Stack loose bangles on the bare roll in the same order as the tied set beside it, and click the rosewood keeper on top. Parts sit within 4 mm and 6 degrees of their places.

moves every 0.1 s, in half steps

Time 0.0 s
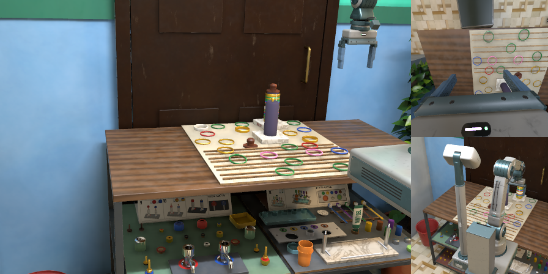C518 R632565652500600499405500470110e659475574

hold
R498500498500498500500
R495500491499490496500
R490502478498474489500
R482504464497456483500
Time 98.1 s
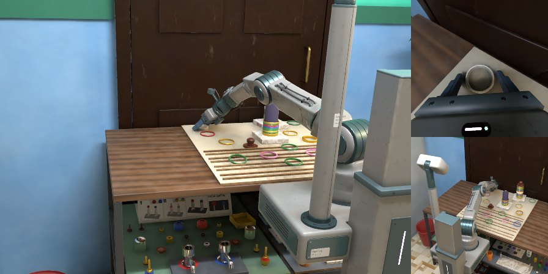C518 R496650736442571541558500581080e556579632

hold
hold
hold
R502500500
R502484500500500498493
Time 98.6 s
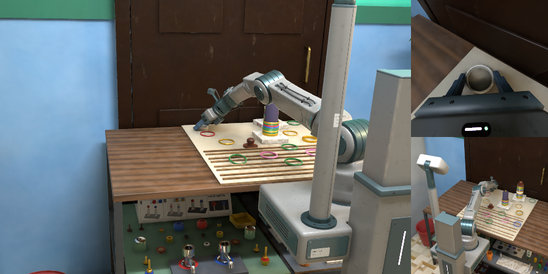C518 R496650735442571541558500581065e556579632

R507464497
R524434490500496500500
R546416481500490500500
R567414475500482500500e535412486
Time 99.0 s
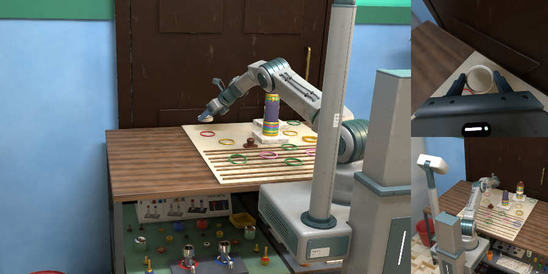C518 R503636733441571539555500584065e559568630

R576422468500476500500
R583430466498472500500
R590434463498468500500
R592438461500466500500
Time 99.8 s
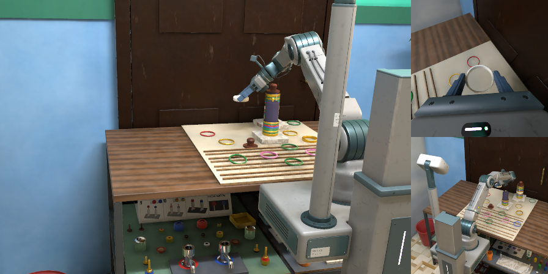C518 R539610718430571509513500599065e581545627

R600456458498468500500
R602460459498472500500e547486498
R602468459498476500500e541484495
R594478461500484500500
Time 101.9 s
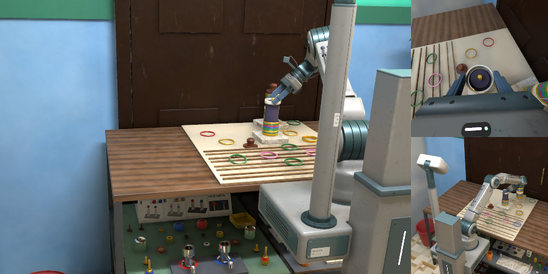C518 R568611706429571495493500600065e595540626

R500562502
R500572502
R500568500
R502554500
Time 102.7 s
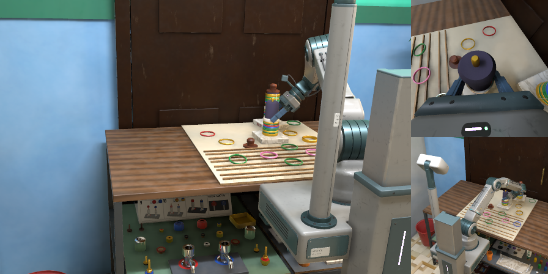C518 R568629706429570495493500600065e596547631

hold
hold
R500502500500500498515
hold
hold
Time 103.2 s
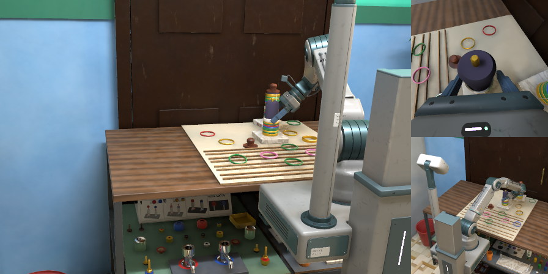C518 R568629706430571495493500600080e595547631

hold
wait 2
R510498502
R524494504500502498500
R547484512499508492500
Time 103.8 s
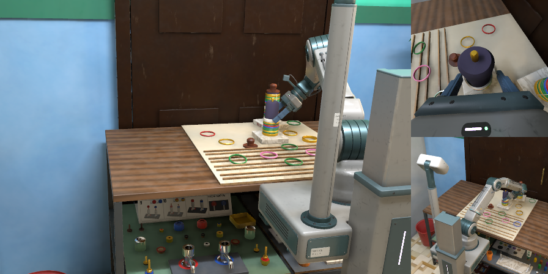C518 R572628706430572496494500600080e596547631

R563478523500514488500e507496497
R568490542501518484500
R561514557499520480500
R554536566498522477500
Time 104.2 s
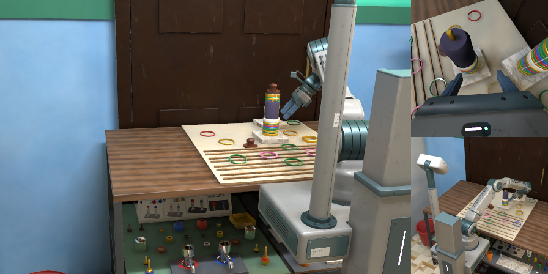C518 R585628716440580504507501600080e598549633

R549550567498520477500
R541552558499518484500
R533544544500512488500
R522528526501508494500
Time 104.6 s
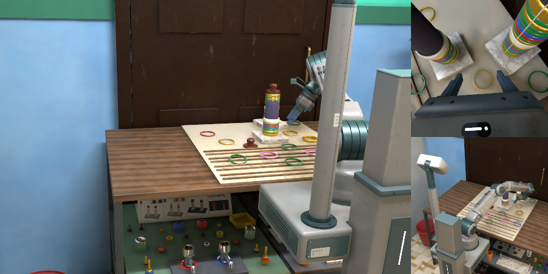C518 R593638726450586509518500598080e600561639

R512516512501504496500
R503510505
R500508500
R500508500
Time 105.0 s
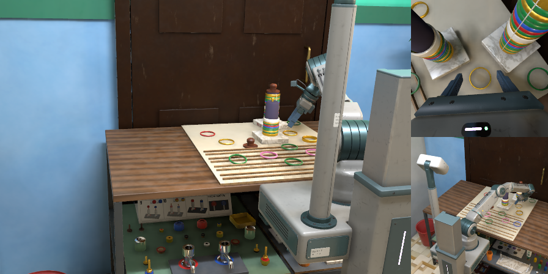C518 R594640727451587509519500598080e601564640

hold
hold
hold
R498514500
R498528500
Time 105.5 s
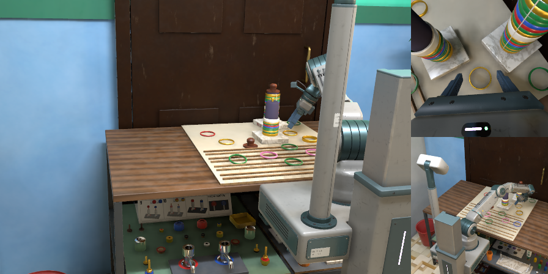C518 R594642727451587509519500598080e601565640

R498540500
R500538500
R500532500
R500524500
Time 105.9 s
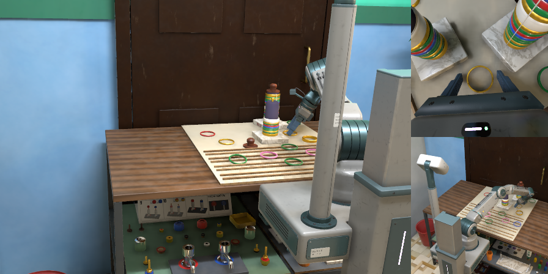C518 R594649727451587509519500598080e601568641

hold
hold
R500504500500500500480
hold
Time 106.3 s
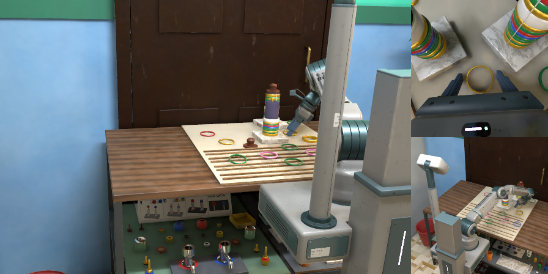C518 R593650727451587509519501598065e601569642

hold
hold
R500500502
R500486502500500500492
R500466500
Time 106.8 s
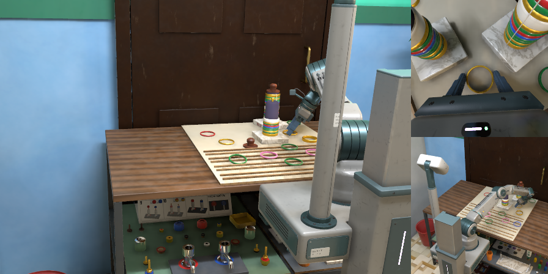C518 R593648727451587509519501598065e601569642

R499434496500496500500
R493410493500492500500
R486398487500488500500
R479398480500486500500
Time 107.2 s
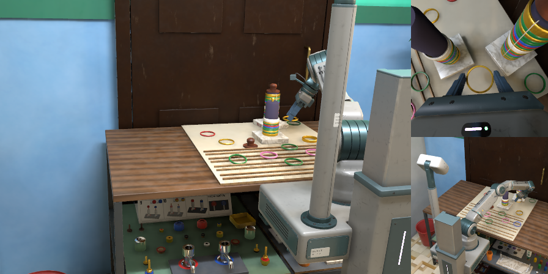C518 R592630726450587506513500599065e601561639

R472400475500484500500e481456479
R465404470500482500500
R456410462500482500500
R449418455500484500500
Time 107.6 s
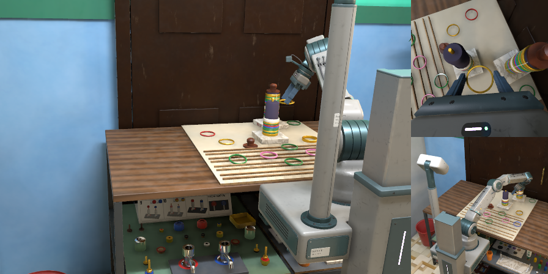C518 R584611719450587501501500600065e597551634

R438432447500486500500
R433448444498486500500
R440472449
R454492462500496500500
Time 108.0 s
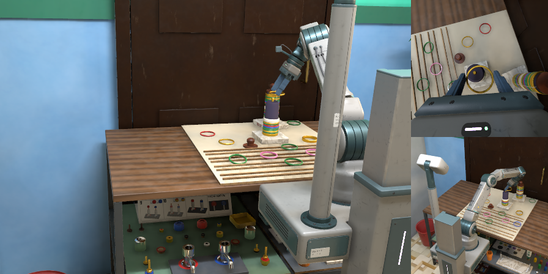C518 R571602708450587496493500600065e589539625

R471504477
R486508487
R495514495
R500518498
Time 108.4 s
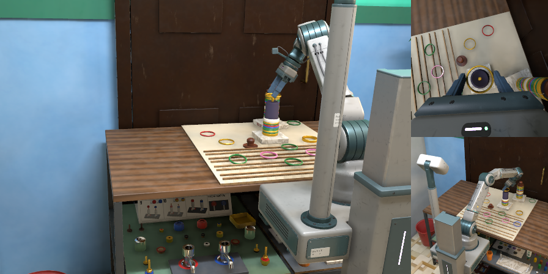C518 R568604706450587497493500600065e587536621

R500520500
R502516500
R502510500
R502506500
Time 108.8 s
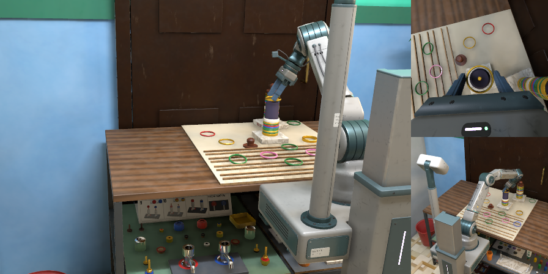C518 R568607706450587497493500600065e587537622

hold
hold
hold
R498506498
R498516500
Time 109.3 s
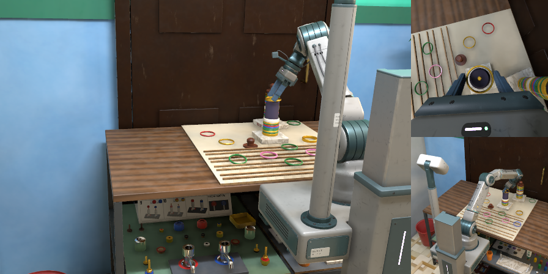C518 R568608706450587497493500600065e587537622

R498538500
R500556500
R500570500
R500570500
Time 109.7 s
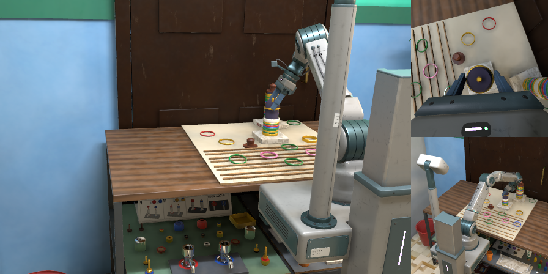C518 R568618706450587497493500600065e586540624

R500554500e491520515
R500532500
R500514500
hold
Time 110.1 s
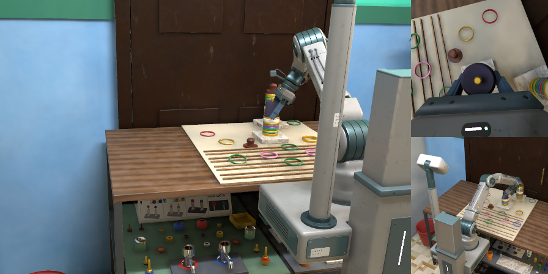C518 R568626706450587497493500600065e585542626

hold
R500502500500500500515
hold
hold
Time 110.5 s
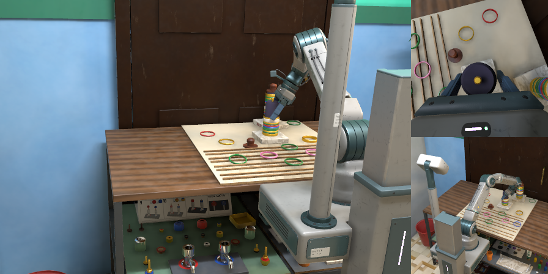C518 R568626706450587496493500600080e585543626

hold
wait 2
R514498502
R532494501
R559488498
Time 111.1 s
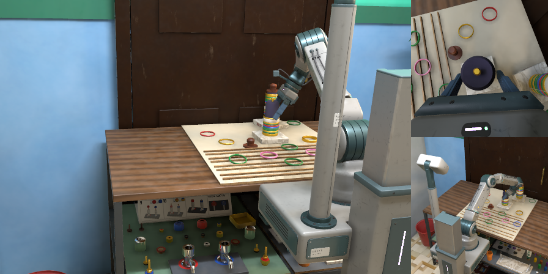C518 R572626706450587497493500600080e586542627

R573480488
R568484473
R548494455
R524514433
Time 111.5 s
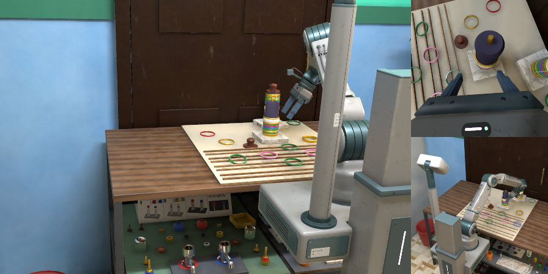C518 R585623699450587497493500600080e592538624

R506532418
R493544412
R490548415e487472469
R494546428
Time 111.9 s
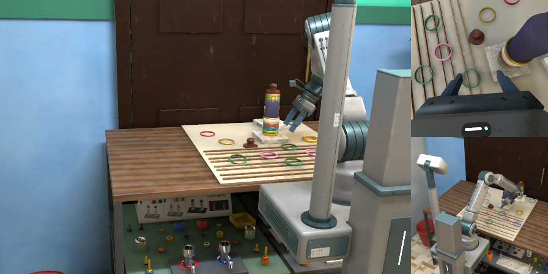C518 R584632681450587497493500600080e590530616

R499540445
R503528468
R503516484
R501510494
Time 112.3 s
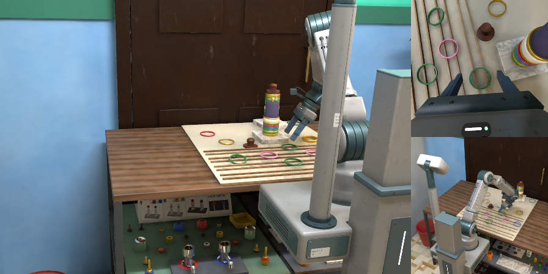C518 R584637675450587497493500600080e590528614

R500508500
R500506502
hold
hold
R502500500
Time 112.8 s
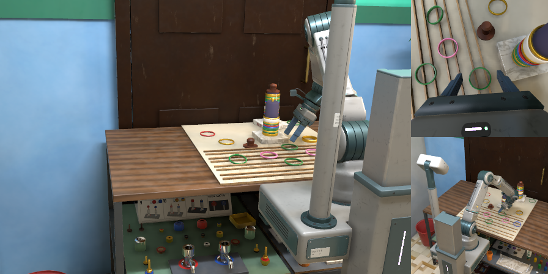C518 R584638675450587497493500600080e590529615

hold
hold
R500514498
R498528498
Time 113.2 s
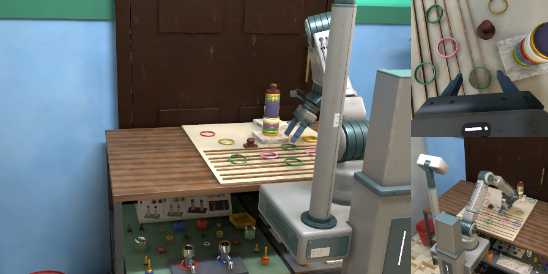C518 R584640675450587497493500600080e590529616

R498538500
R500538500
R502532498
R500524498
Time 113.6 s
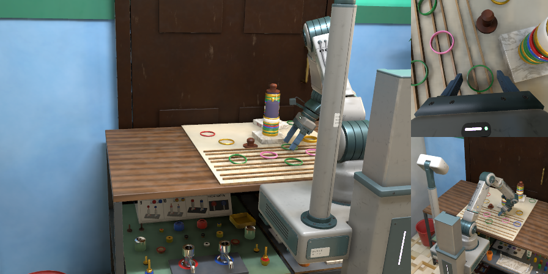C518 R584647675450587496493500600080e590533619

R498512500
hold
hold
hold
R500500500500500500480
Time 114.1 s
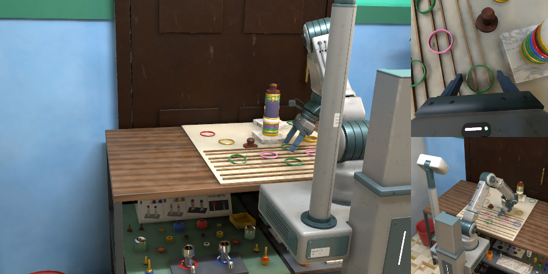C518 R584648675450587497493500600080e590534620

hold
hold
hold
R500490500
R500476500500500500494
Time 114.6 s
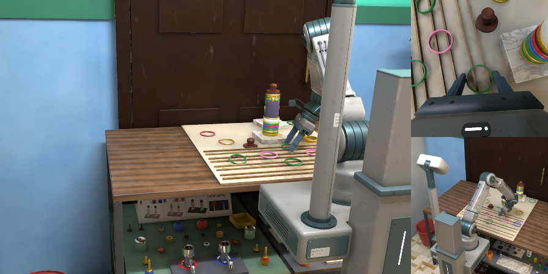C518 R584648675450587497493500600064e590533620

R500450502
R497422506
R494404511
R490398521
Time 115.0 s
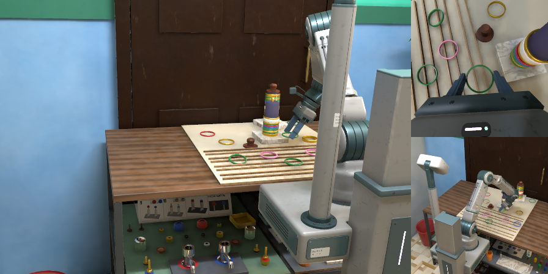C518 R583634676450587497493500600064e590527613

R485400530
R479404539e489488484
R473410548
R468420557
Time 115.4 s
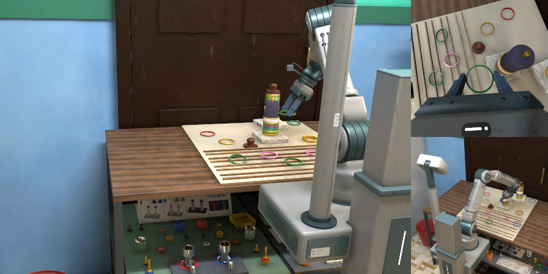C518 R579614684450587497493500600064e589524609

R464432567
R461444576
R461464576
R467486565
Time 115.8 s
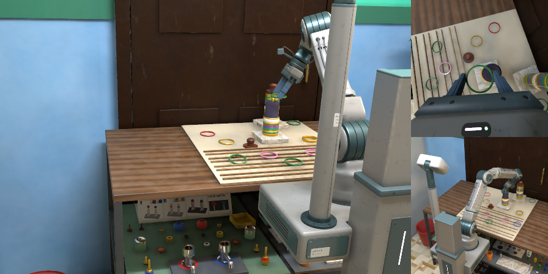C518 R571602699451587496493500600064e587530616

R476502545
R485508526
R494510511
R499516504
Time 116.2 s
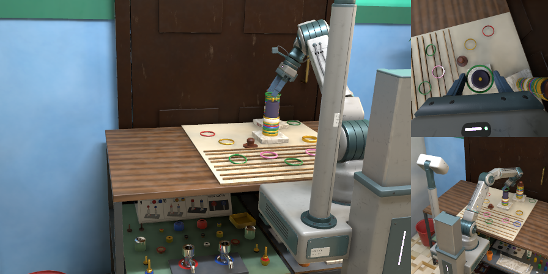C518 R568603706450587496493500600064e587536621

R502520500
R502518500
R502512500
R500508498
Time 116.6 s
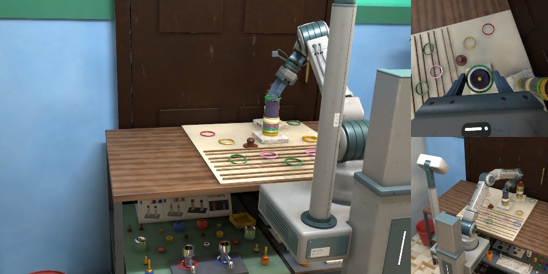C518 R568606706450587497493500600064e587537622

R500504498
hold
R500500500
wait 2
R500506500
R500516502
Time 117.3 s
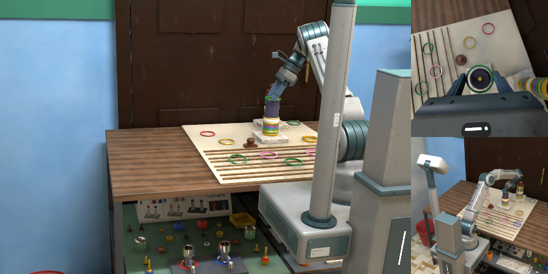C518 R568607705450587497493500600064e586537622

R500536502
R502554500
R502566500
R500566500
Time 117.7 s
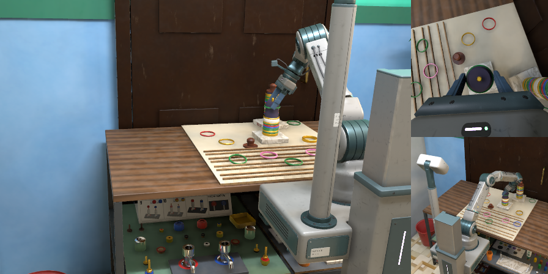C518 R568617706450587497493500600064e586539624

R500550500
R500532500
R500514500
hold
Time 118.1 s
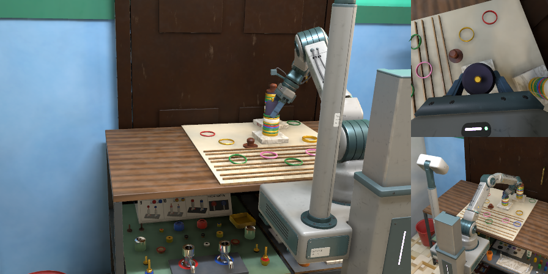C518 R568625706450587496493500600064e586542626

hold
R500504500500500500516
hold
hold
hold
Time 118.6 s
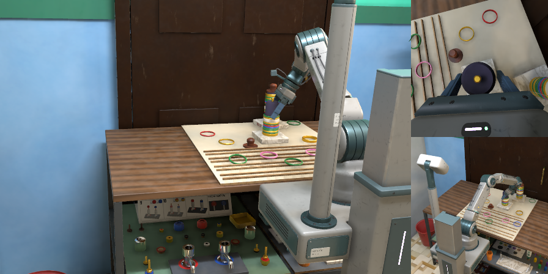C518 R568625706450587496493501600080e586542626

hold
hold
hold
R504488501
R506476503500502500500e495496495
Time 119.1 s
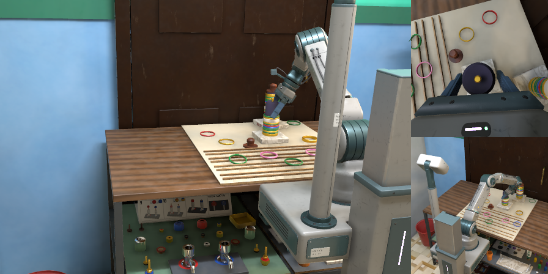C518 R569624706450587496493500600080e586542626

R487466506500504500500
R458466509500506500500
R422474515500508500500
R400486517500512500500
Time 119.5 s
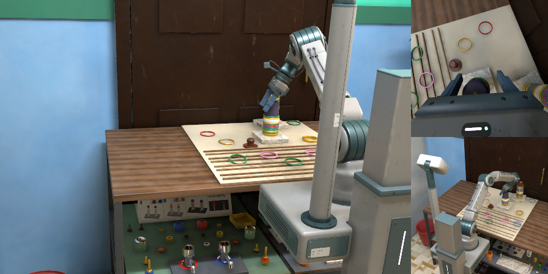C518 R558618708450587499498500600080e582541625

R386500517500516500500
R384506517500516500500
R384512517500518500500
R386518517500518500500
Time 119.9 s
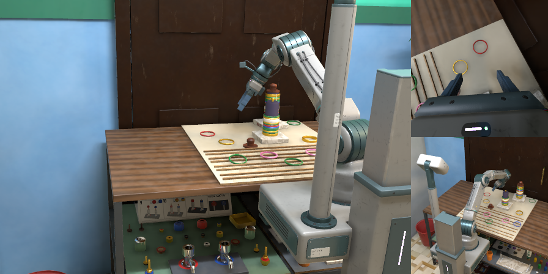C518 R534619712451587505510501599080e572545624

R388522515502518500500
R390528516502516500500
R392540516502516502500
R402552516500514502500
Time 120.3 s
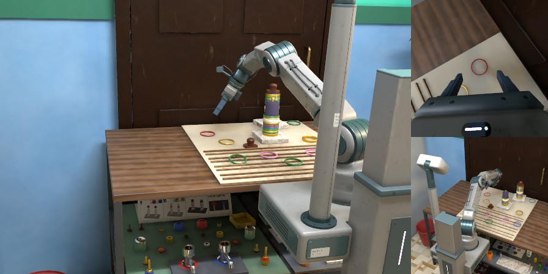C518 R511627715451587511522500598080e561554625

R427560510500512500500
R454562506500508500500
R477548504502506500500
R493536503e488518500
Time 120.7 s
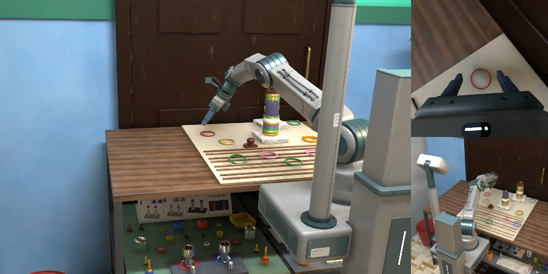C518 R503638716452587513527500596080e556564626

R500520500e492508499
R500514500e496508501
R502506500
hold
